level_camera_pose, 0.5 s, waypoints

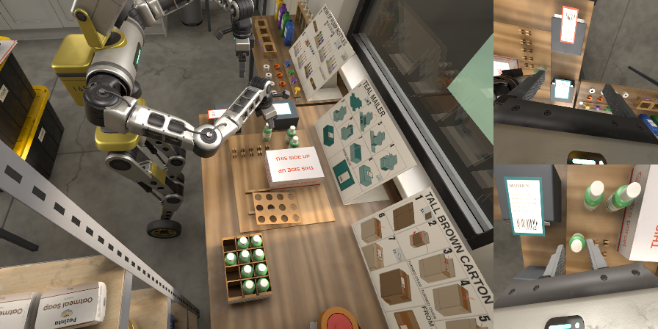R 120 825 756, 24 97 10, 39 0 -92, 41. L 2 654 893, 0 100 0, -8 0 100, 110. Base. Camera 948, 3 84 55, 100 -4 0
R530706439524597510539500408041 L500664473500600500492500600110 B500500500

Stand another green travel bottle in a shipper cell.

R530711439524597510539500408015
